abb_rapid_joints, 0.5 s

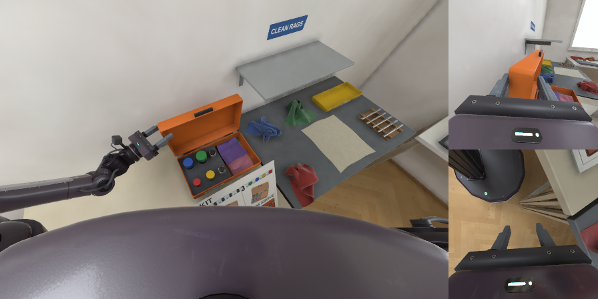R joints 3 90 -99 119 19 -19 -8, 102 -337 -9, 20 15 -97, 98 -2 20, 55. L joints 60 77 -119 104 49 25 68, 483 240 240, 71 -70 1, -70 -71 -3, 60. Torso joints 834. Base. Head 0 60. Camera 119 0 728, 50 0 -87, 0 -100 0
T_ROB_R: MoveAbsJ [2.7,89.7,-98.9,119.0,19.1,-19.2,-8.2], vmax, fine, tool0;
T_ROB_R: g_MoveTo 54.7;
T_ROB_L: MoveAbsJ [59.7,77.3,-119.4,103.9,49.4,25.1,68.2], vmax, fine, tool0;
T_ROB_L: g_MoveTo 60.1;
Set_torso [834.4];
Set_base [0.0,0.0,0.0];
Set_head [0.1,60.2];

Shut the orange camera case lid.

T_ROB_L: MoveAbsJ [58.9,77.9,-120.5,105.3,50.1,29.0,60.2], vmax, fine, tool0;
T_ROB_L: g_MoveTo 59.7;
Set_base [-0.2,-0.1,0.0];
